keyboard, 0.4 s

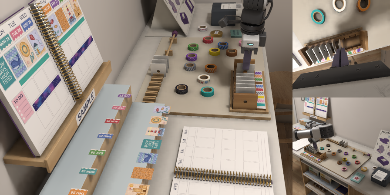R 273 549 1020, -3 99 11, 24 -10 97, 2. Camera 647, -4 53 84, 100 8 0

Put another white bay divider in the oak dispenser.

> f1 w1 x2
